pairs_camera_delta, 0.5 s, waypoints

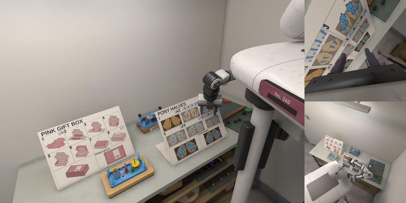R 304 60 919, 15 69 71, 97 3 -24, 57. Base. Camera 730, -9 -88 -46

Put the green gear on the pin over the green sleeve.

position x=+167 y=-28 z=+114 rotation rx=-8.0 ry=-10.2 rz=-5.1
